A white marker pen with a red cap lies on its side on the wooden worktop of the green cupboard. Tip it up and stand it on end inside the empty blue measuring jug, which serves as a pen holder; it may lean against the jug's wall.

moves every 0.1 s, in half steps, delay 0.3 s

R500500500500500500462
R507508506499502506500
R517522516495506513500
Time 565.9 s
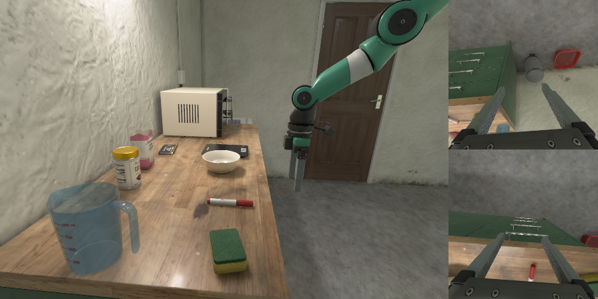C518 R555575406500600500490500400080e596470392 L573574282452588505490500400080e653486275

R533536528493510523500
R546544539492514535500
R556538543497518542500
R566528544500520545500
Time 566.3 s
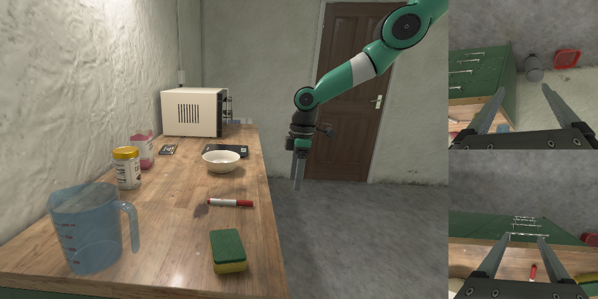C518 R557576407497600499489498401053e599473392 L573574282452588505490500400080e653486275

R571510541506522546500
R576492538510522545500
R578474534517524545500
R580456528519526541500
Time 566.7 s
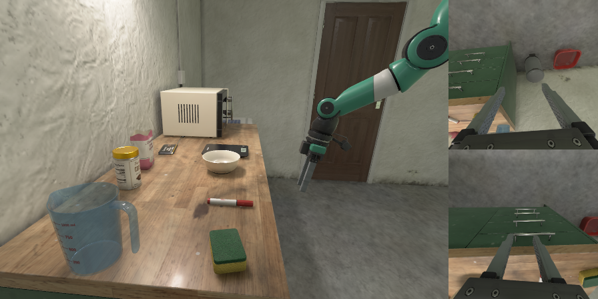C518 R566582414472596498480492402042e623484389 L573574282452588505490500400080e653486275

R577444524522526538500
R570438518524524532500
R556444515521520525500
R541456509516516518500
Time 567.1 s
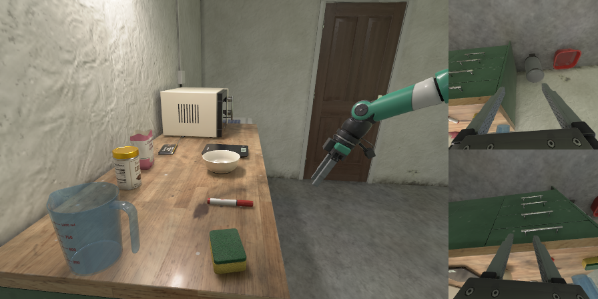C518 R579577419452587511469494405042e643488376 L573574282452588505490500400080e653486275

R525470506
hold
hold
hold
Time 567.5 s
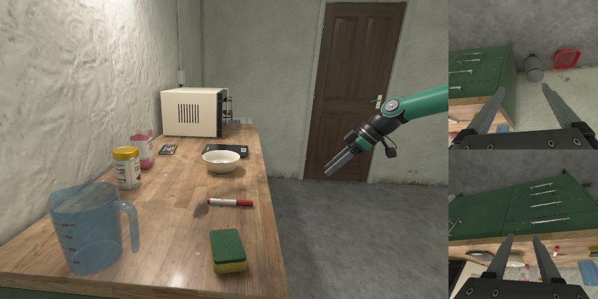C518 R586570420445580523461499408042e650487366 L573574282452588505490500400080e653486275

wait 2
B505500505
B516501517
B532503534
B546504549
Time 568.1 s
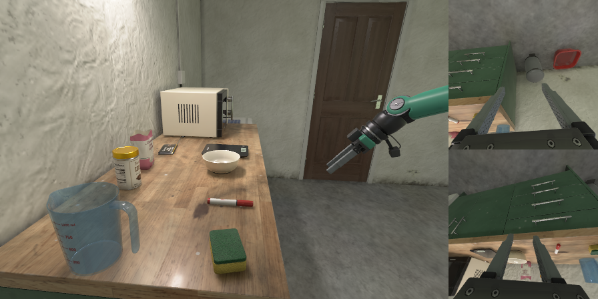C518 R587569420444579525460500409042e651487364 L573574282452588505490500400080e652486275

B555505559
B559506563
B557506562
B550505555
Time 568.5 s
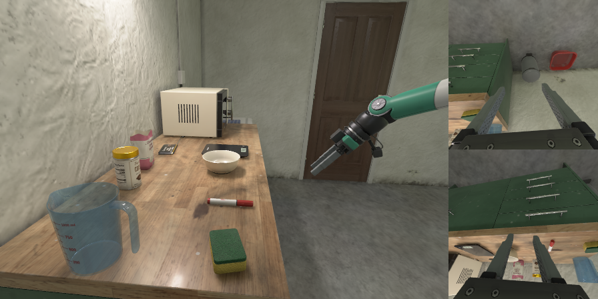C518 R563569414441579519469500405042e629487365 L564574276452588500501500400080e642486277

B538504542
B523502525
hold
R503500503
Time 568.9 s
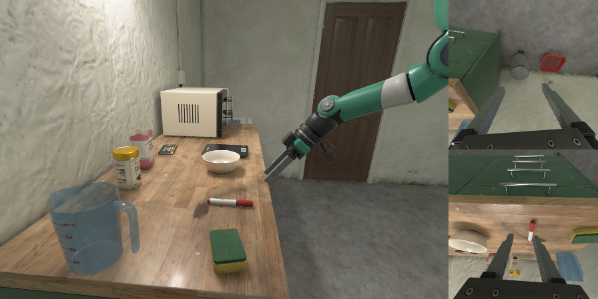C518 R526569400439579508486500401042e602487362 L550574263453588492518500402080e629486277

hold
hold
hold
hold
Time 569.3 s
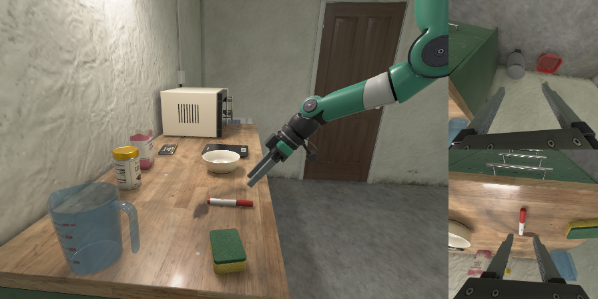C518 R521569397439579507489500401042e599487362 L549574261453588490521500402080e627486277

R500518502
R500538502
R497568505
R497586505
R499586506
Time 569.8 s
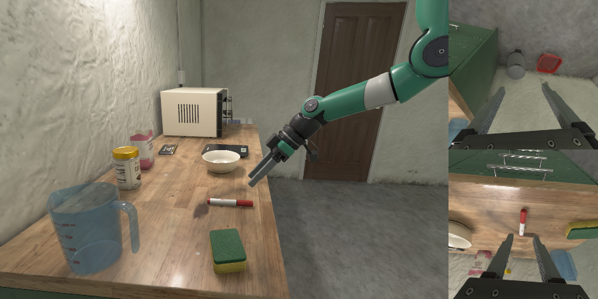C518 R521570397439579507489500401042e598487363 L549574261453588490520500402080e627486277

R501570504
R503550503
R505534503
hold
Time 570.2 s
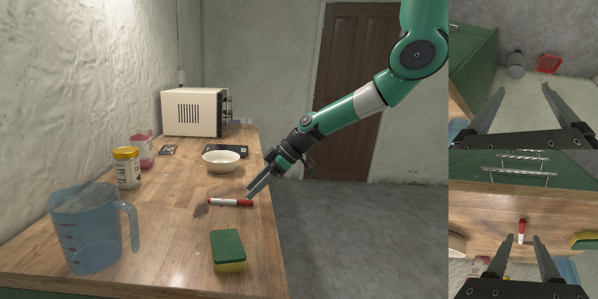C518 R520582398438579506489499401042e590488369 L549574261453588490520500402080e627486277

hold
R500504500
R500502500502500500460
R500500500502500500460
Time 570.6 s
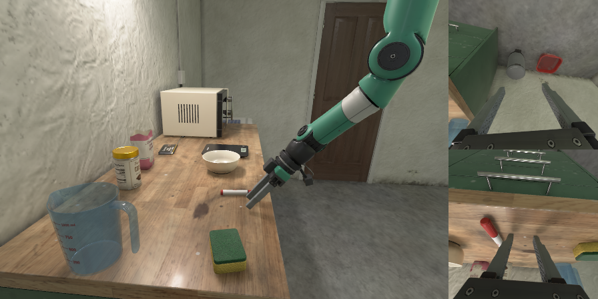C518 R521587398439579507489500401042e586488372 L549574261453588490520500402080e627486277

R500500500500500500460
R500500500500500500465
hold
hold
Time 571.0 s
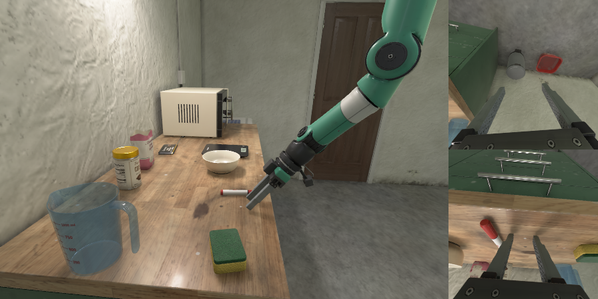C518 R521587398439579507489500401028e586488372 L549574261453588490520500402080e627486277

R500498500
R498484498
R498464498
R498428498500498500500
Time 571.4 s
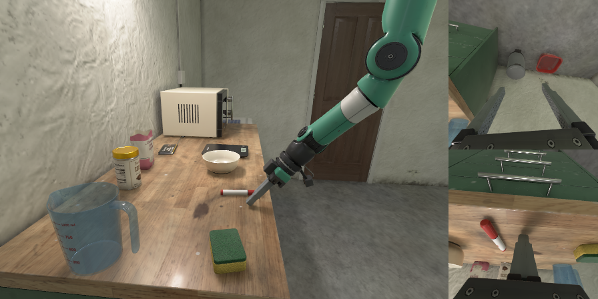C518 R521587398439579507489500401000e586488372 L549574261453588490520500402080e627486277

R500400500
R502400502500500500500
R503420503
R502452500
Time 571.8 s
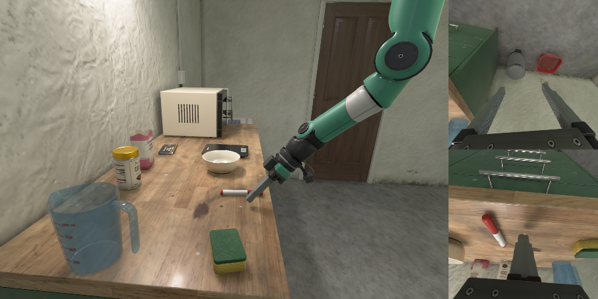C518 R520583398439579507489500401000e590488369 L549574261453588490520500402080e627486277

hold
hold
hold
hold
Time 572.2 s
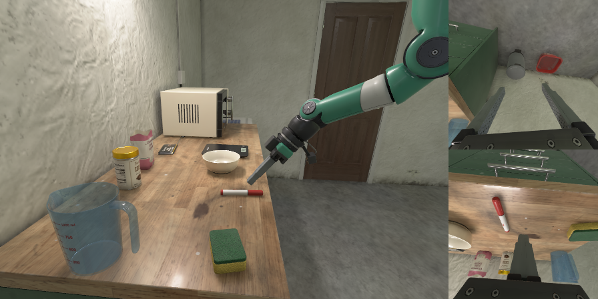C518 R521569398439579507489500401000e599487362 L549574261453588490520500402080e627486277

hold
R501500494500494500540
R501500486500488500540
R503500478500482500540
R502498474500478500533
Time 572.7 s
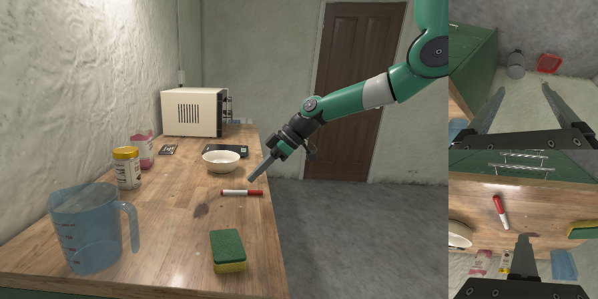C518 R521569398439579507489500401000e599487362 L549574261453588490520500402080e627486277

R501498478500480500500
R502498484500484500500
R500500490
hold
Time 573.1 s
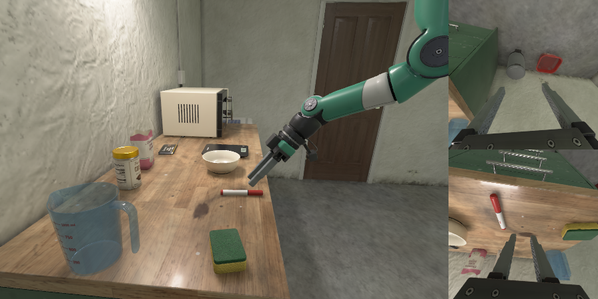C518 R521569395438579501498500400042e599487362 L549574261453588490520500402080e627486277

hold
hold
hold
B497496498
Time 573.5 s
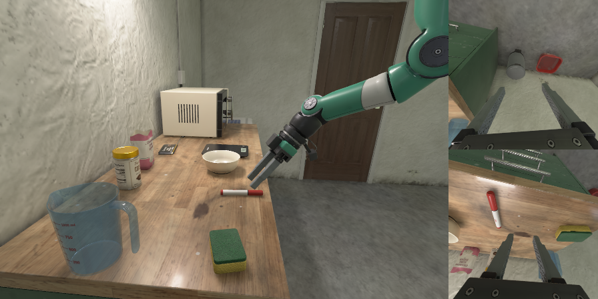C518 R521569393438579498504500400042e599487362 L549574261453588490520500402080e627486277

B491486494
B484472489
B479463485
B479463485
B485473489
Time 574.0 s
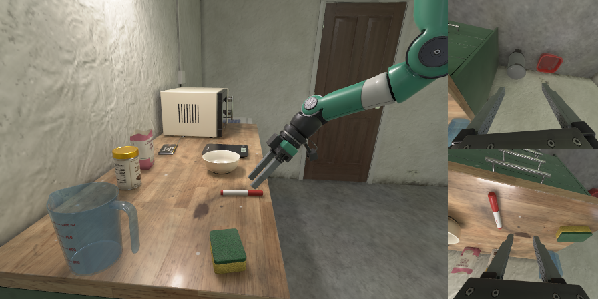C518 R523569397438579498503500400042e601487367 L549574265453588491519500402080e629486283

hold
hold
hold
hold
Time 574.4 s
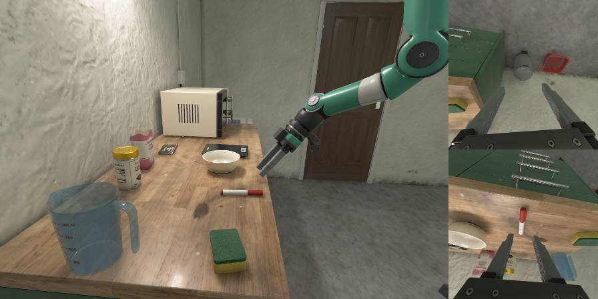C518 R531568415438579501499500400042e607487380 L552574282453588493516500401080e631486294

hold
hold
hold
R500518500
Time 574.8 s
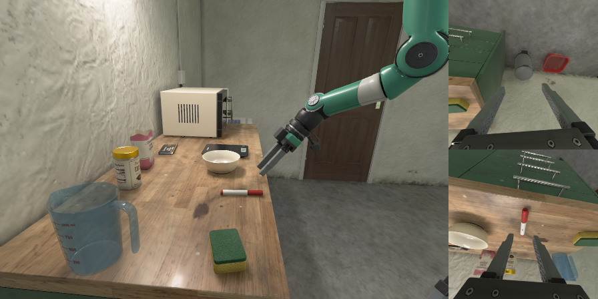C518 R530569414438579501499500400042e606487379 L552574281453588492516500401080e631486294

R500538500
R500568500
R500588500
R502588500
R504572501
